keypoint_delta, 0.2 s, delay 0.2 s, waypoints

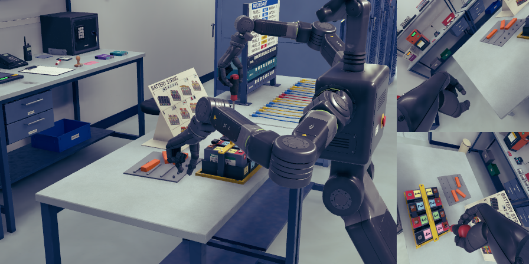R 141 487 2102, 31 95 6, -93 31 -18, 28, tips 15 24 124, 23 65 125, 6 70 126, -10 43 56, -22 42 51. L -36 591 1452, 0 100 0, 81 0 -58, 6, tips 16 -32 124, 16 -62 126, 6 -43 74, -10 -40 66, -22 -39 59. Base. Camera 792, 0 31 95, 100 0 0

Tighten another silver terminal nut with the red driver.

R507500531463504408503495467t501515497i499495499m500490496r500500500l500500500 L500500500497500503504500497t500500500i500500500m500500500r500500500l500500499 B500500500
